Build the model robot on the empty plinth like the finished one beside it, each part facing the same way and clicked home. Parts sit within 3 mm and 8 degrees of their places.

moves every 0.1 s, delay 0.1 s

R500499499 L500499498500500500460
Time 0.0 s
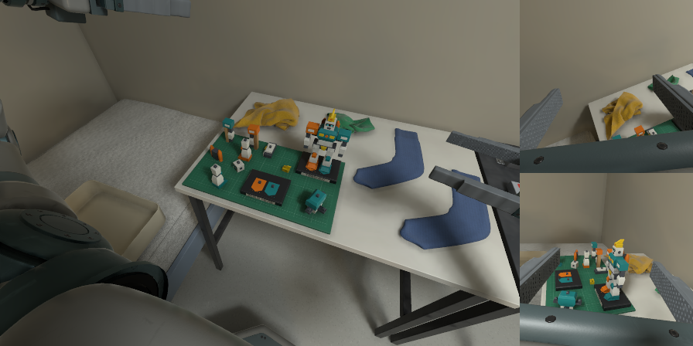C548 R585578332424507564565504576128e624628226 L453526374554529579580509441128e366573329

L503506497499503501460
L507517496498507501460
L513530495496514503460
L517538493494522505466
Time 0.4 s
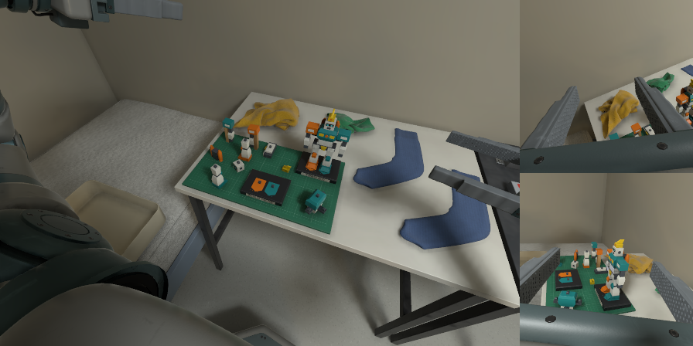C548 R585578332424507564565504576128e624628226 L455531374560532574576508435050e369580330

L519540490493529507500
L519539488493533508500
L517536487494535509500
L516534488494535510500
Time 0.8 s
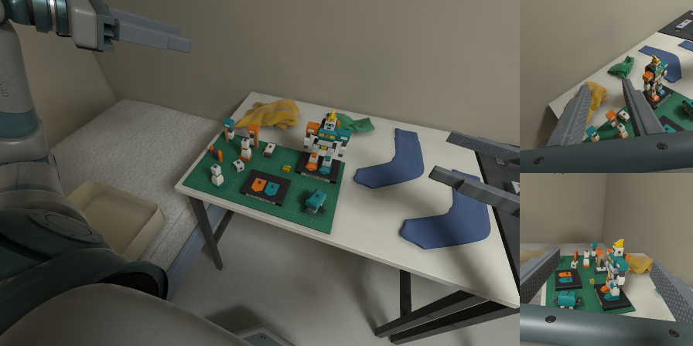C548 R585578332424507564565504576128e624628226 L462545371579543544546508411045e375592330

L515532488495535511500
L514530488496535512500
L512529489498536513500e506482516
L511528489500536513500e508476520
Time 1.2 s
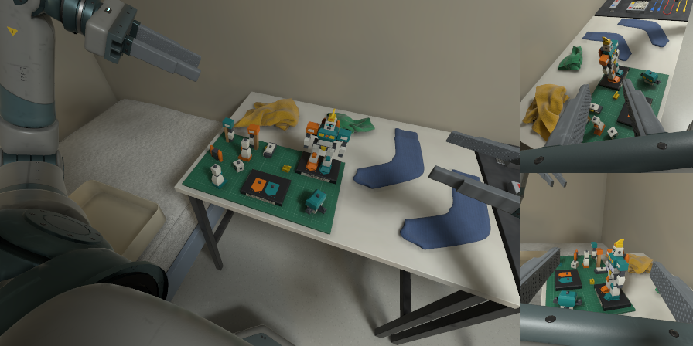C548 R585578332424507564565504576128e624628226 L467556367582556506503506400045e376589333

L510527490501536512500e507470520
L509526491502536512500e513472524
L507525492503536512500e521473528
L506527493505537512500e527477530
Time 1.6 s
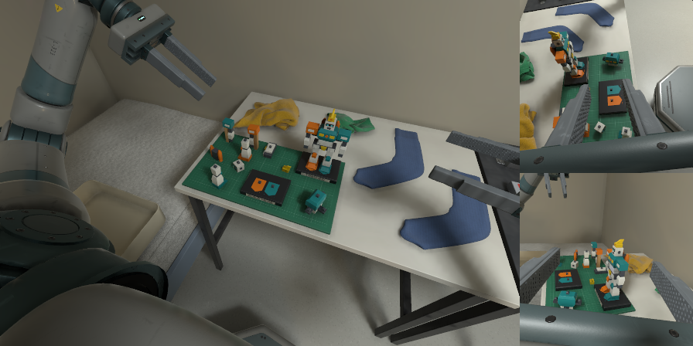C548 R585578332424507565565504576128e624628226 L470566364568568473459505409045e381580341

L505528494507538512500e529477529
L502529494509539511500e530479527
L499529495510539510500e528478524
L497528496511537509500e520470519
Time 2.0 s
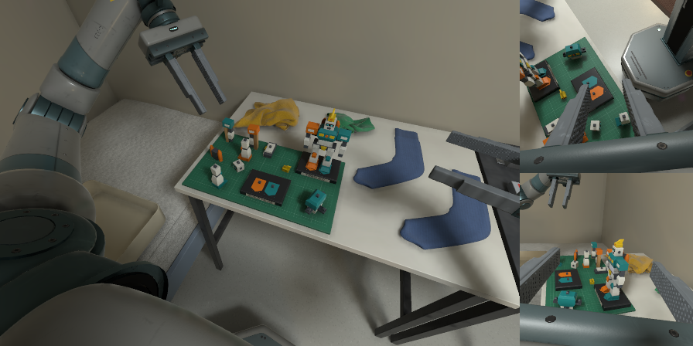C548 R585578332424507565565504576128e624628225 L471576363540579453422504438045e390572350

L495528498512536508500e511465513
L494529499516535508500e508465510
L493531501520534507500e507475507
L494533502524534506500e501478503
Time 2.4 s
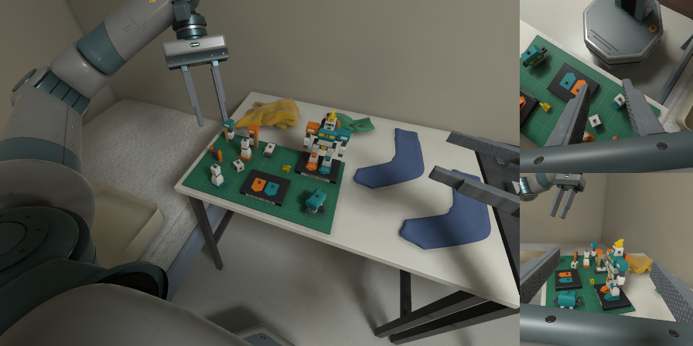C548 R585578332424507564565504576128e624628225 L469587363512590457403502478045e393561354

L495534502524534503500e498480500
L495535501517536501500e496482499
L494536499509538500500e499487500
L494538498502539500500e503498502
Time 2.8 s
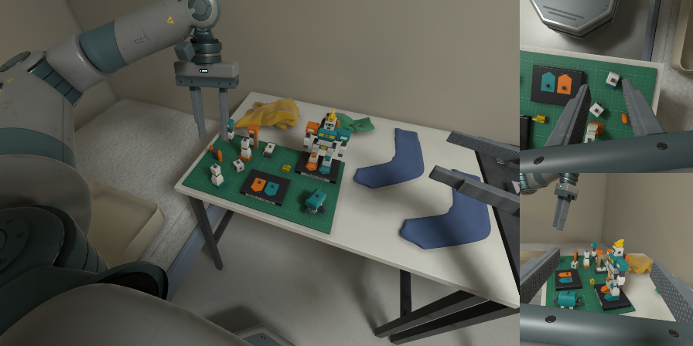C548 R585578332424507564565504576128e624628226 L467599364495597477402500521045e392554354

L495538497500538500500
L496534497502531499500
L497527498503522498500
L498516498503512498500
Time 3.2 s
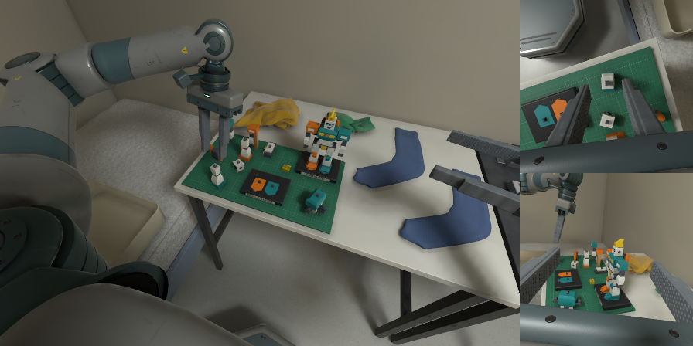C548 R585577332424507564565504576128e624628225 L466611363487598482418500557045e393557354

R500499498
hold
hold
hold
hold
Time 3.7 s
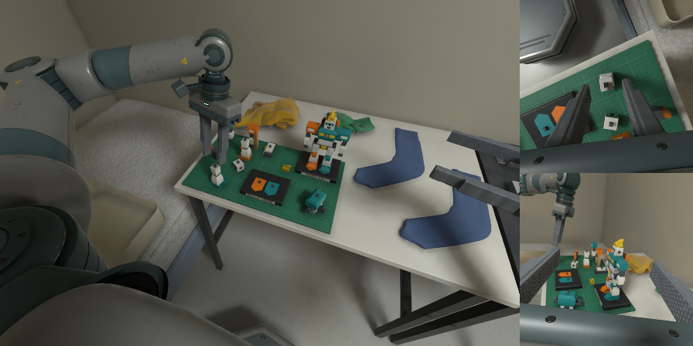C548 R585577332424507564565504576128e624628226 L466613363487598484421500561045e392558354

hold
L500498498
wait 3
L499511498500499500500
L499524497
L498531497
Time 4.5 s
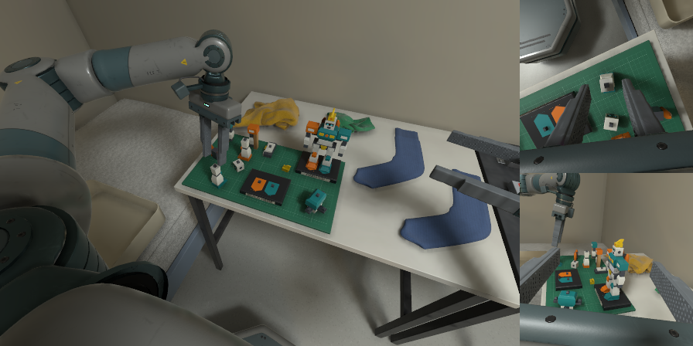C548 R585577332424507564565504576128e624628226 L465617362487598484420500560045e392559353

L498529497
L498520498
L499511498500500500460
L500503498500500500460
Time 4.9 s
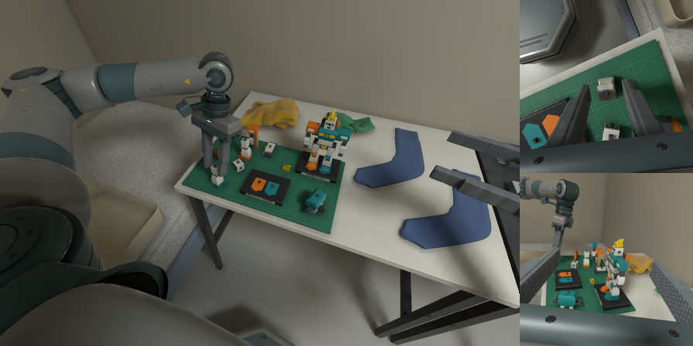C548 R585577332424507564565504576128e624628226 L465625362487598483420500560033e391562352

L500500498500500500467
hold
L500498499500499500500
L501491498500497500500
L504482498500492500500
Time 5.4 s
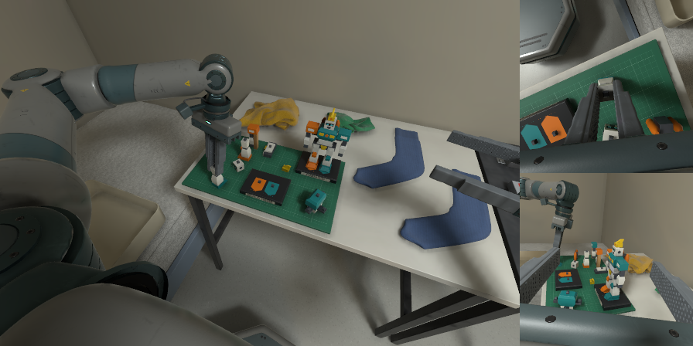C548 R585577332424507564565504576128e624628226 L465625362487598483420500560019e391562353

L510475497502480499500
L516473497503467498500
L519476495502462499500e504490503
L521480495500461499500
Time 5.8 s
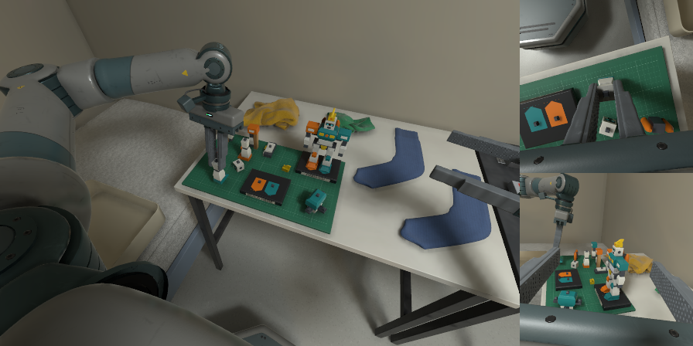C548 R585577332424507564565504576128e624628226 L468617361493598483407499536021e391559353

L522484495498459500500
L523487495497454500500
L523489495498451499500
L522490495499449499500
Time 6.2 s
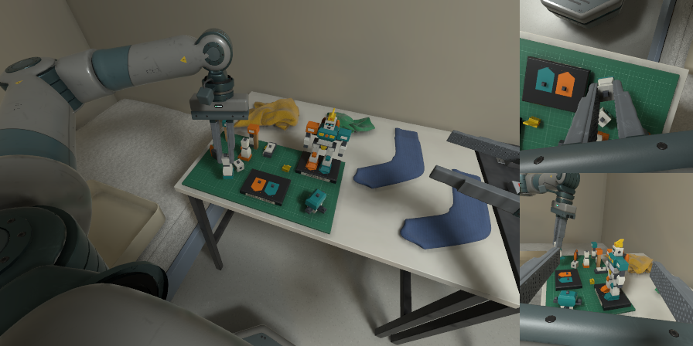C548 R585577332424507564565504576128e624628225 L476612360502598480401499485019e392558354

L522491496500448499500
L522493497500448500500e499496500
L522494498500448500500e500495501
L521495498500448500500e502495502
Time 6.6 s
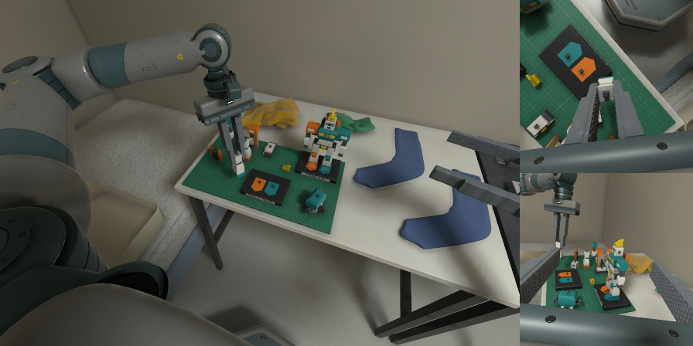C548 R585578332424507564565504576128e624628225 L484610359514598485429500430019e392557354

L521496498500447499500
L521496498500448499500
L521497498500448500500
L521498498500448500500
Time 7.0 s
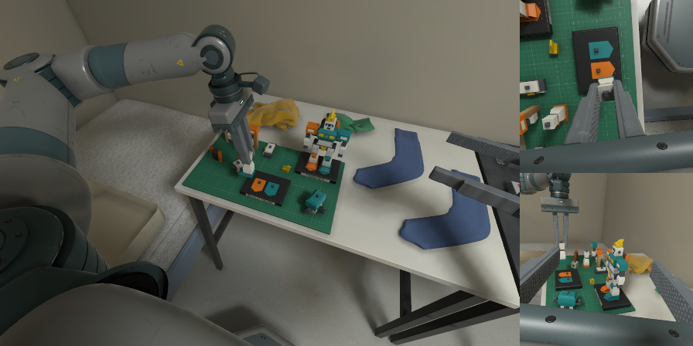C548 R585578332424507564565504576128e624628225 L491609359520598497484500401019e395556355

L521500498500448500500
L521501498501448499500e529498514
Re500500501 L521504497501448499500e536499516
L521506497501448499500e542501516
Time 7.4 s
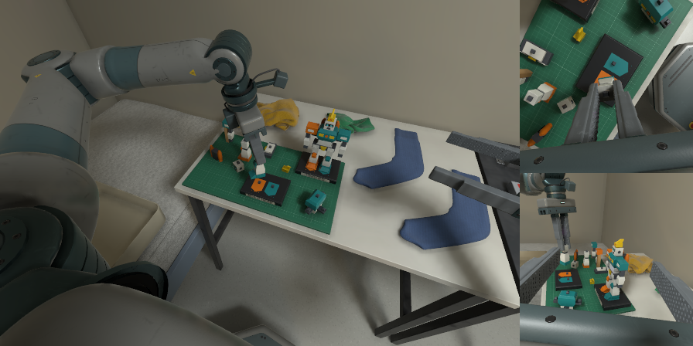C548 R585579332424507564565504576128e623629225 L499610358518598510545500411019e404556360

L520512497500450500500e544506516
L518515497500455500500
L512518497500465500500
L506517498500477499500
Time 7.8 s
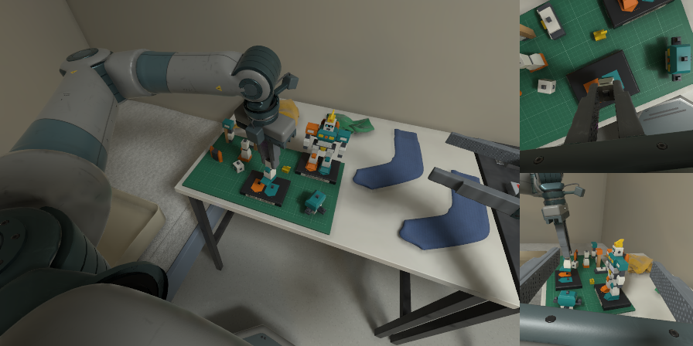C548 R585578332424507564565504576128e623629225 L505614358510598518587501450019e418559365

L502511499500488499500
hold
L500500499
hold
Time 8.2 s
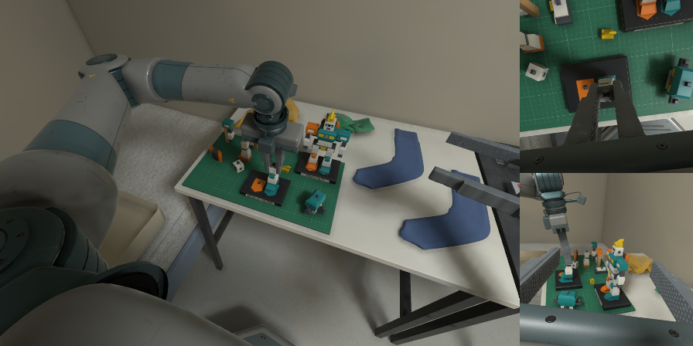C548 R585578332424507564565504576128e624629225 L507618357508598520593500464019e420561365

hold
L499502499
L499506499
L499509499
L499510499
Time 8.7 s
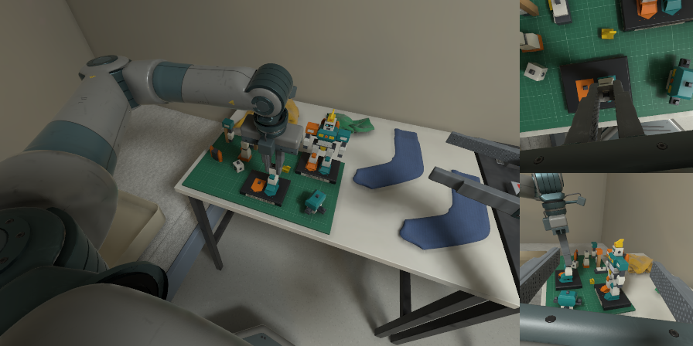C548 R585578332424507564565504576128e624629225 L506620357508598520593500464019e420562365

L499512499
L499515499
L500516499
L499522499
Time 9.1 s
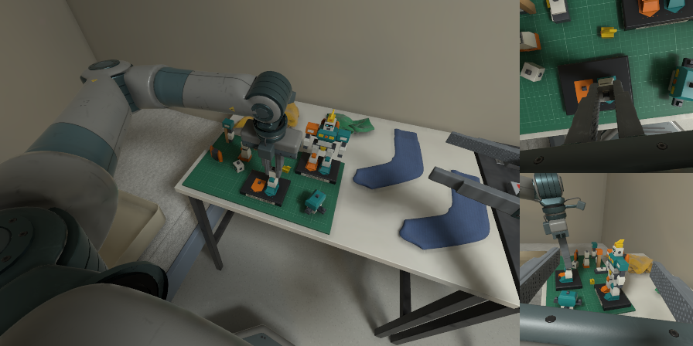C548 R585578332424507564565504576128e624629226 L507622358508597521593500464019e419564366

L499522499
hold
L499517498
hold
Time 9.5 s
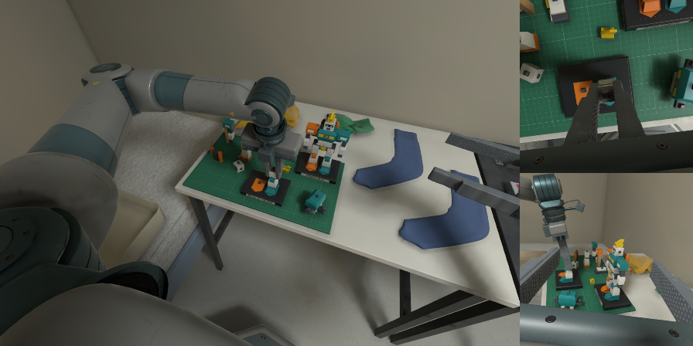C548 R585578333424507564565504576128e624629226 L507624359509597522593500464020e419565366

hold
L499506499
L499499499
L499497499
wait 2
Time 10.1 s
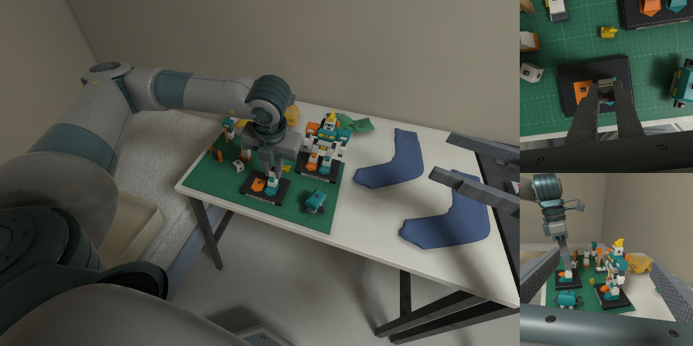C548 R585578332424507564565504576128e624628225 L506623357508598520593500464019e419564365

L500497498499500500500
hold
L500497498499500500515
hold
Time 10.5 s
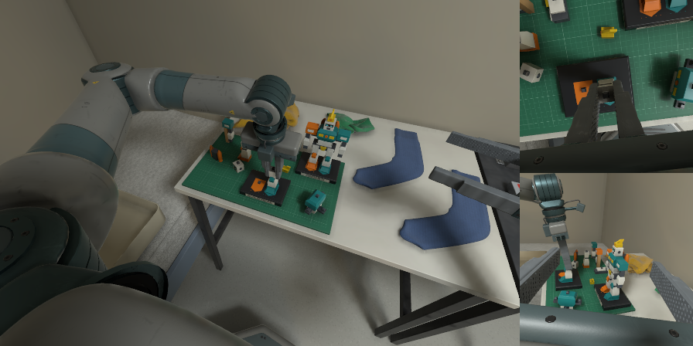C548 R585578332424507564565504576128e624628225 L507623357508598520593499464035e419564365

L499498499
hold
L499498499
L499489498e503491501
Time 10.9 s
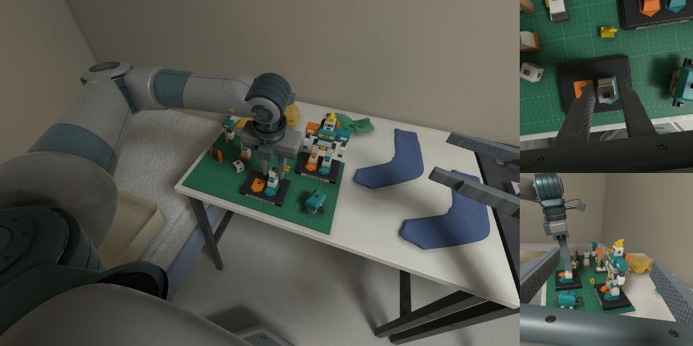C548 R585578332424507564565504576128e624629225 L506623357508598519593499464034e419564365

L498477499500502500500
L492466507501512500500
L485462516503524499511
L479466526504535497500
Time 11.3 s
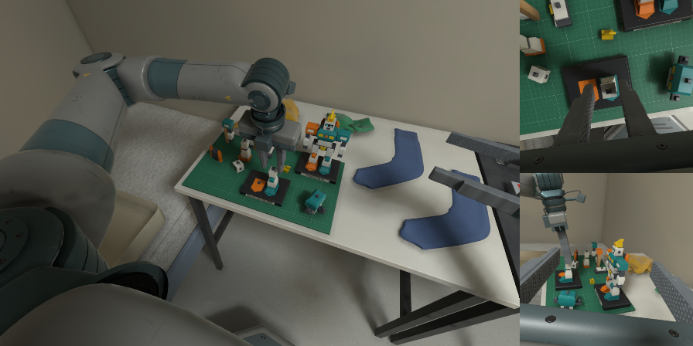C548 R585578332424507564565504576128e623629225 L504613360511597520588500453043e414558364

L477474531504541496500
L477482533504544496500
L479488533504545496500
L480492532503545495500
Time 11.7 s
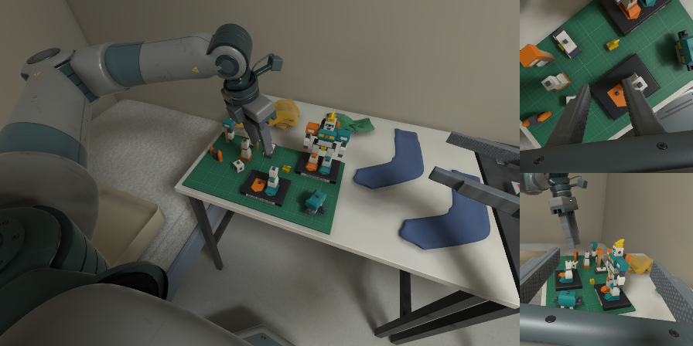C548 R585578332424507564565504576128e624629225 L497606371524596515554499416045e397556356

L480495531503544494500
L478499531502543494500
L478502531502543494500
L478508531501541495500e497504498
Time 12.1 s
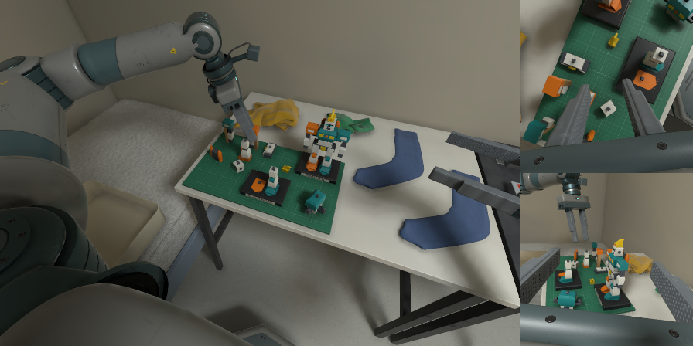C548 R585578332424507564565504576128e624629225 L489605382535594500504499400045e388557351

L480515531500537495500
L485520524500529496500
L492521514500520497500
L498516505501511499500
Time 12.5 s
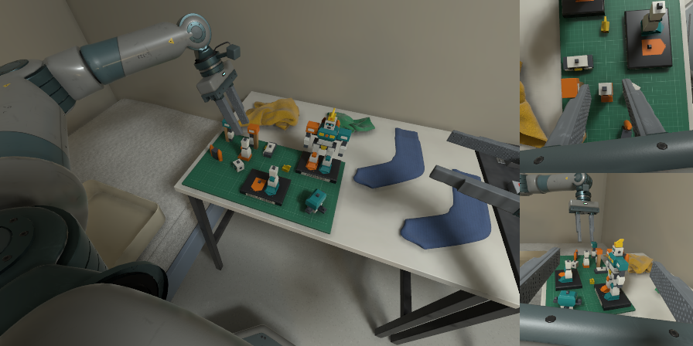C548 R585577332424507564565504576128e624628225 L483611391538591486466499406045e389559351

hold
L501502499
hold
hold
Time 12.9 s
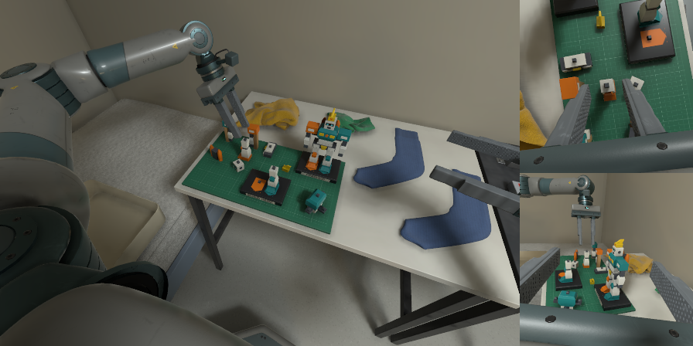C548 R585577332424507564565504576128e624628225 L483613392537592485463500407045e390560352

L503510498
L506522497
L508529496
L507528496
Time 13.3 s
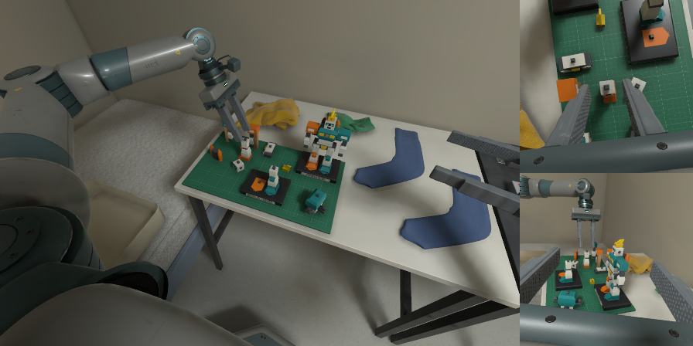C548 R585577332424507564565504576128e624628225 L485619391537592485463500407045e391562352

L505519497501500499500
L503511497501500499460
L501503498501500500460
L500500499500500500470
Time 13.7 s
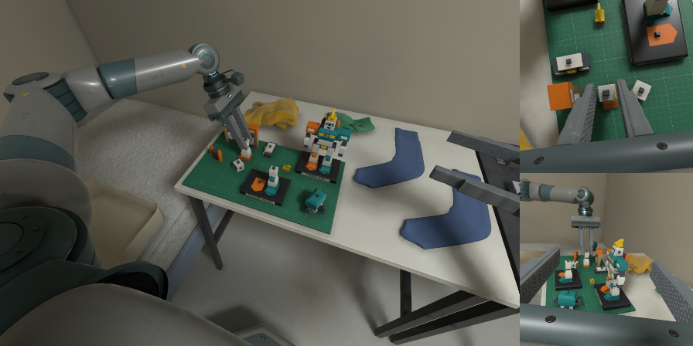C548 R585577332424507564565504576128e624628225 L486625391538591485463501407020e391564352

hold
L500498499
L501489498500497500500
L502479495500492500500
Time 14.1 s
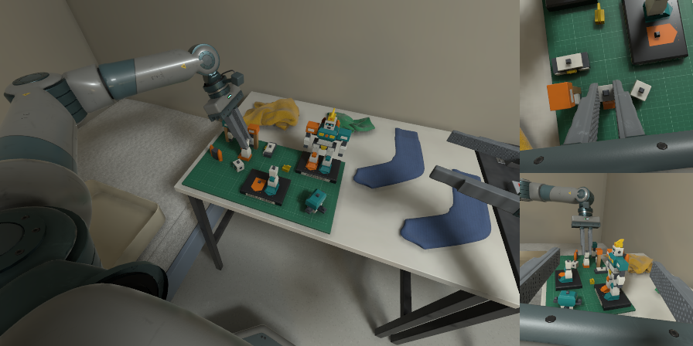C548 R585577332424507564565504576128e624628225 L486624390538591485463500407019e391564352

L505470488500480500500
L509469480500468500500
L511473476500460500500
L512480474500457499500e487489492
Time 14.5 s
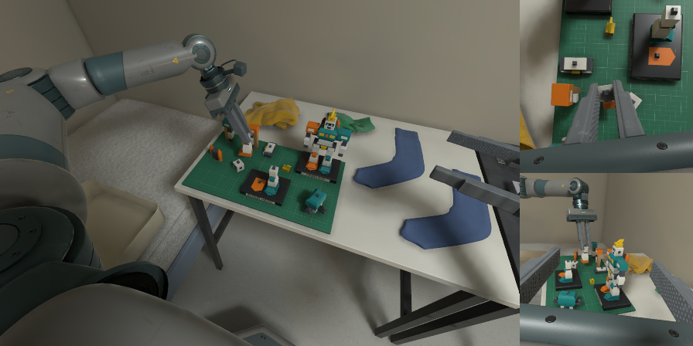C548 R585577332424507564565504576128e624628225 L489614385540592499495501400019e386560349

L511487475500457499500
L510492475500457499500
L509495475499458500500
L509497474499457500500
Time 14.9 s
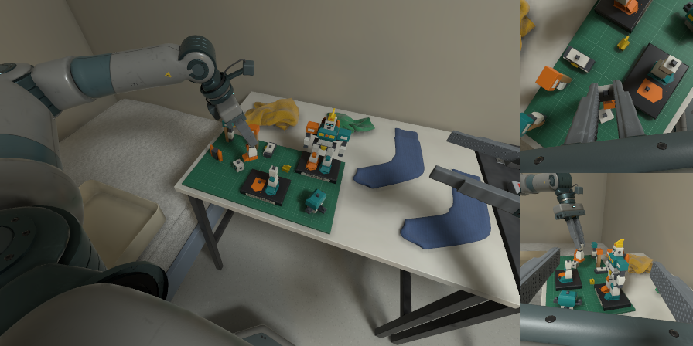C548 R585578332424507564565504576128e624628226 L492611377536591519545501411019e385558349

L509499472499457500500
L510503469500456499500
L510507467500458499500
L508512472500466500500
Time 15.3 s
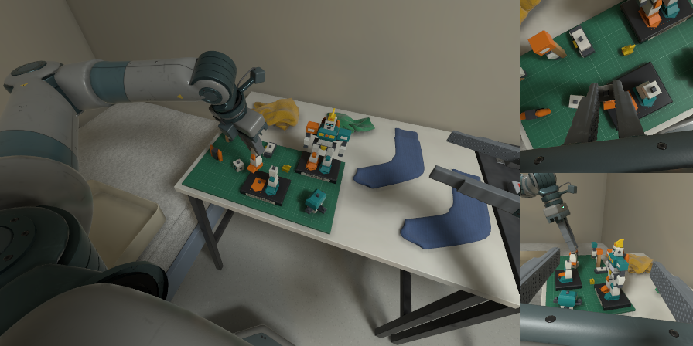C548 R585578332424507564565504576128e624628226 L496612367523591534583500445019e397561356

L505515480500477500500
L502512489500488500500
hold
hold
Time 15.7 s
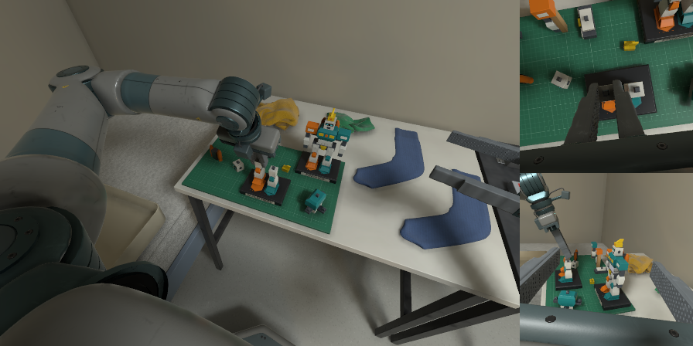C548 R585578332424507564565504576128e624628225 L497617362515591538593500463019e406565360

hold
hold
L500503499500500501500
L500506500
L500509500
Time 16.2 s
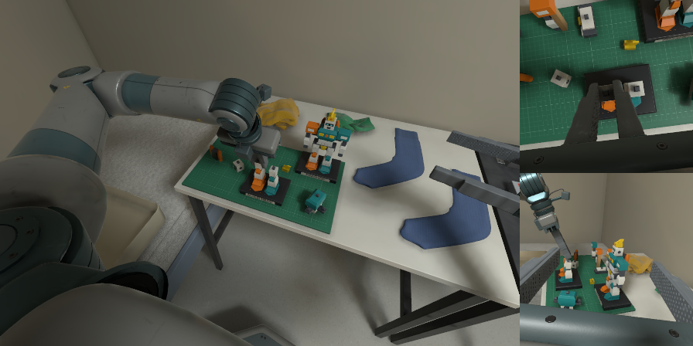C548 R585578332424507564565504576128e624628225 L497617362515591538593500463019e407565360

L500510500
L499512499
L499515499
L500517499
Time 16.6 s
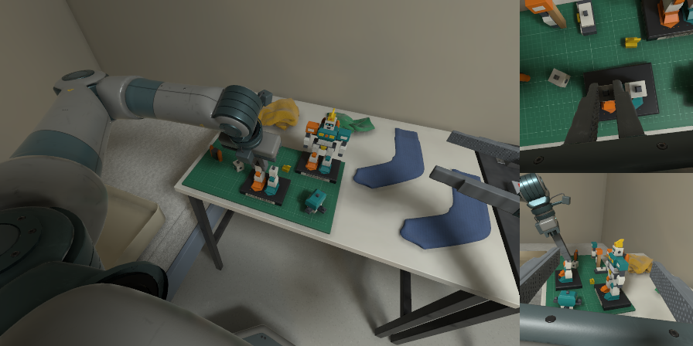C548 R585578332424507564565504576128e624628226 L497621362514591538593501463019e406567360

L500522499
L500522499
hold
hold
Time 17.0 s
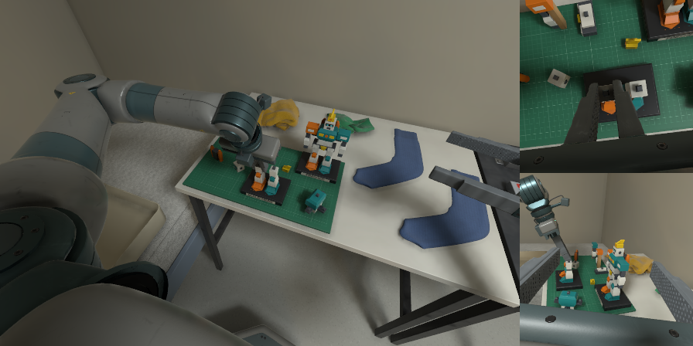C548 R585578333424507564565504576128e624629227 L497621364515590541593501464020e407569361

hold
hold
L500509498
L500499498
L500497498
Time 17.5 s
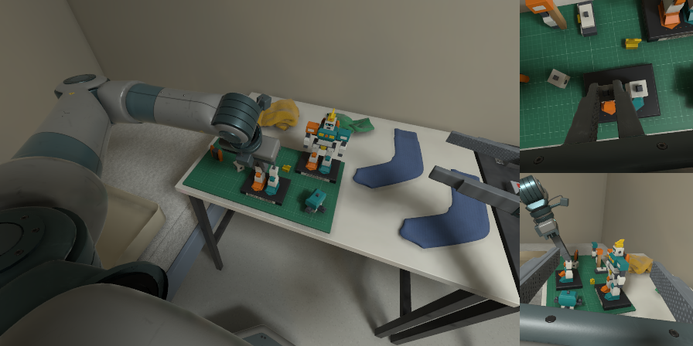C548 R585578333424507564565504576128e624628227 L497621363515590541593501464019e407568361

hold
hold
L500497498
hold
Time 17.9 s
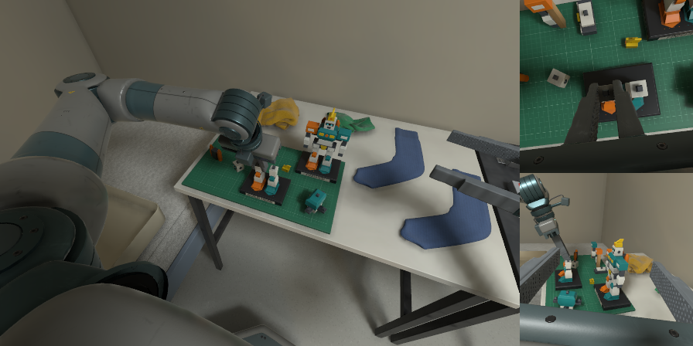C548 R585577332424507564565504576128e624628225 L497621362515591539593501464019e407568360

L500497498498500501515
hold
hold
hold
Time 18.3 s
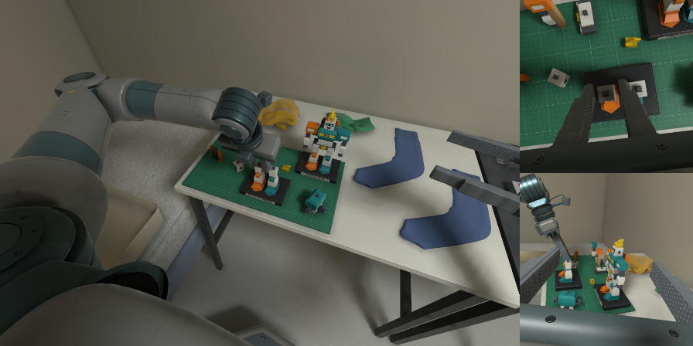C548 R585577332424507564565504576128e624628226 L497620362514591538593501464034e407567360

L500498500500500500500
L503489499
L509478499500502500500
L525469499500512500500
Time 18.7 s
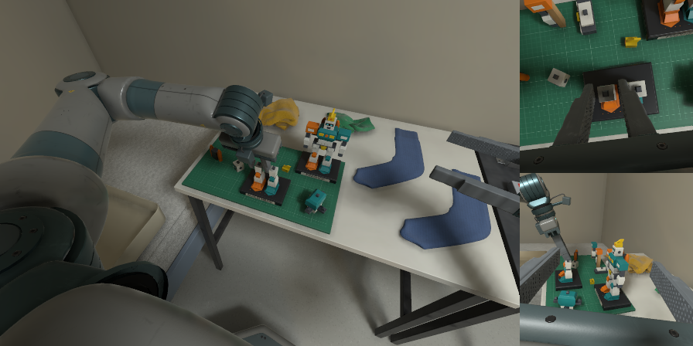C548 R585578332424507564565504576128e624628225 L498619362514592538593501464034e408566361

L542465502500524499540
L553465507500534499540e521482509
L552473515500540499540e515486505
L545484525500543499522e505493502
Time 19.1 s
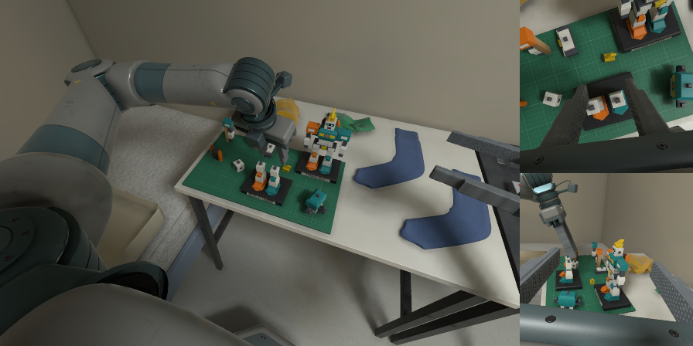C548 R585578332424507564565504576128e623628225 L511608364524592532579501439075e415561364

L536494533500545499500
L525503538500545498500
L515510539500544498500
L504516540500542498500
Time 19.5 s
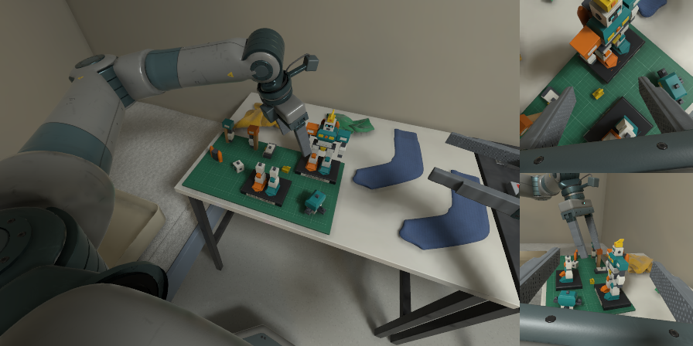C548 R585579332424507564565504576128e623629225 L524607375537592514536500407090e415562364

L496521539500541499500
L486526538501539499500
L477530537501538499500
L467533534501529499500
